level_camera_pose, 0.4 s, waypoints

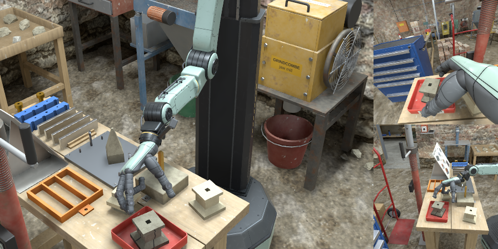R -105 914 985, 35 69 -63, -85 -4 -53, 109, tips 19 -7 149, 31 123 150, 8 119 150, -14 48 79. Camera 1023, 0 56 83, 100 0 0
R474728496535569437415496447109t500500500i500500500m500500500r500500500

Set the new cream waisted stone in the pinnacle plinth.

R502721523539571441417500444113t500497500m500504500
